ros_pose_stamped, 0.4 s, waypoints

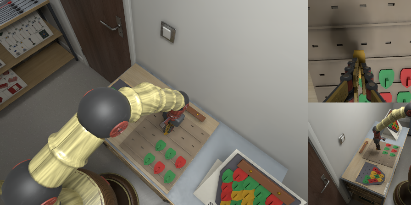R 597 -81 95, -12 -1 -99, 0 -100 1, 3. Base. Camera 284 -223 1042, 36 29 -89, 65 -76 2
pose: {position: {x: 0.5965, y: -0.0805, z: 0.0951}, orientation: {x: 0.998, y: 0.002, z: -0.062, w: 0.006}}
gripper: {position: 0.0034}
base: {forward: 0.0000, left: 0.0000, turn_left: 0.000}

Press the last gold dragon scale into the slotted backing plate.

pose: {position: {x: 0.5848, y: 0.0724, z: 0.0954}, orientation: {x: 0.998, y: 0.001, z: -0.063, w: 0.002}}
gripper: {position: 0.0000}
base: {forward: 0.0000, left: 0.0001, turn_left: 0.000}
